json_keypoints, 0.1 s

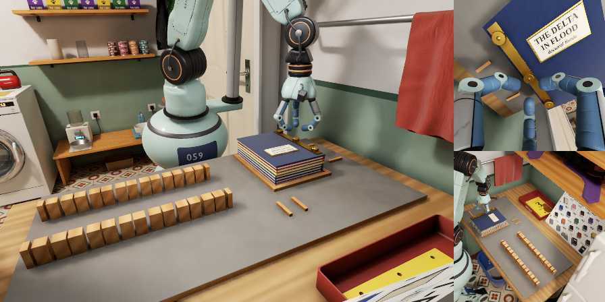R 304 219 110, 0 0 -100, -89 -45 0, 31, tips 0 -23 132, 20 12 133, -20 12 133. Base. Camera 884 -243 363, -84 36 -40, 41 91 -4
{"arm": {"points": [303.6, 219.0, 229.6, 326.2, 230.8, 109.6, 281.2, 207.8, 109.5], "thumb": [0.0, -22.9, 132.2], "index": [20.4, 11.9, 132.9], "middle": [-20.4, 11.5, 132.9]}, "base": [0.0, 0.0, 0.000]}

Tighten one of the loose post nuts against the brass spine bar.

{"arm": {"points": [304.7, 218.6, 219.1, 327.4, 230.4, 99.1, 282.2, 207.6, 99.0], "thumb": [0.0, -23.5, 132.4], "index": [20.3, 11.8, 132.9], "middle": [-20.2, 11.5, 133.0]}, "base": [0.1, 0.0, 0.000]}
